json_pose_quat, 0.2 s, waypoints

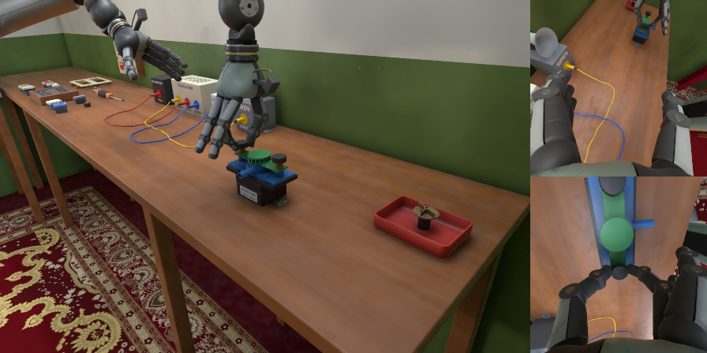R 513 -48 99, -9 -2 -100, -98 -15 9, 18, tips 0 -18 144, 23 85 142, 0 18 146, -23 84 143. L 485 318 191, 24 -77 -59, -93 -37 9, 126, tips 0 76 145, 23 -74 147, 0 -74 147, -23 -74 147. Base. Camera 199 -604 335, 49 75 -44, 83 -56 -5
{"right": {"position": [0.513, -0.048, 0.099], "rotation": [0.036, 0.757, -0.652, -0.027], "gripper": 0.018, "thumb": [0.000, -0.018, 0.144], "index": [0.023, 0.085, 0.142], "middle": [0.000, 0.018, 0.146], "ring": [-0.023, 0.084, 0.143]}, "left": {"position": [0.485, 0.318, 0.191], "rotation": [0.287, 0.750, -0.484, 0.347], "gripper": 0.126, "thumb": [0.000, 0.076, 0.145], "index": [0.023, -0.074, 0.147], "middle": [0.000, -0.074, 0.147], "ring": [-0.023, -0.074, 0.147]}, "base": [0.000, 0.000, 0.000]}

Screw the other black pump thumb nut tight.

{"right": {"position": [0.514, -0.044, 0.100], "rotation": [0.025, 0.598, -0.800, -0.037], "gripper": 0.003, "thumb": [0.000, -0.001, 0.137], "index": [0.023, 0.079, 0.144], "middle": [0.000, -0.013, 0.130], "ring": [-0.023, 0.088, 0.140]}, "left": {"position": [0.485, 0.319, 0.190]}}
